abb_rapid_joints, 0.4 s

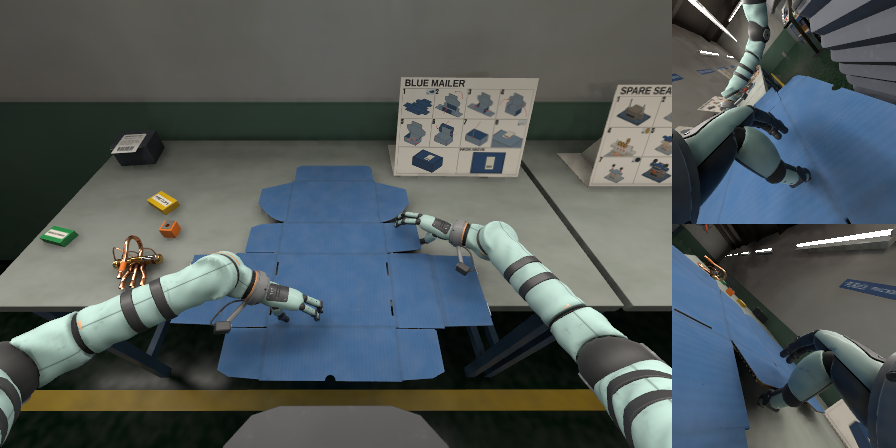R joints 31 36 -26 65 135 -51 -74, 566 -187 887, 34 52 -79, 42 67 62, 57, tips 13 4 105, 18 74 105, 3 74 105. L joints 31 48 -52 109 102 -55 -35, 346 75 870, 0 -23 -97, 2 97 -23, 57, tips 14 -5 104, 18 -74 106, 3 -74 105. Torso joints 316. Base. Head 0 45. Camera 103 0 1444, 66 0 -75, 0 -100 0
T_ROB_R: MoveAbsJ [31.2,36.4,-25.9,65.5,135.4,-51.3,-73.8], vmax, fine, tool0;
T_ROB_R: g_MoveTo 57.1;
T_ROB_R: Set_thumb [12.5,4.2,104.6];
T_ROB_R: Set_index [17.7,73.8,105.4];
T_ROB_R: Set_middle [3.5,74.0,105.1];
T_ROB_L: MoveAbsJ [31.1,48.1,-51.7,109.1,101.5,-55.4,-35.1], vmax, fine, tool0;
T_ROB_L: g_MoveTo 56.9;
T_ROB_L: Set_thumb [14.0,-4.6,104.3];
T_ROB_L: Set_index [17.7,-73.8,105.6];
T_ROB_L: Set_middle [3.3,-74.3,105.3];
Set_torso [316.1];
Set_base [0.0,0.0,0.0];
Set_head [0.0,45.0];

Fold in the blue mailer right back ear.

T_ROB_R: MoveAbsJ [31.1,36.5,-25.8,65.6,135.5,-51.3,-73.8], vmax, fine, tool0;
T_ROB_R: g_MoveTo 57.3;
T_ROB_R: Set_thumb [13.0,4.5,104.6];
T_ROB_R: Set_index [17.7,74.0,105.4];
T_ROB_R: Set_middle [3.4,73.7,105.1];
T_ROB_L: MoveAbsJ [44.3,43.8,-54.1,99.1,105.5,-62.9,-28.8], vmax, fine, tool0;
T_ROB_L: Set_thumb [12.9,-4.7,104.2];
T_ROB_L: Set_index [17.7,-74.0,105.6];
T_ROB_L: Set_middle [3.0,-74.5,105.3];
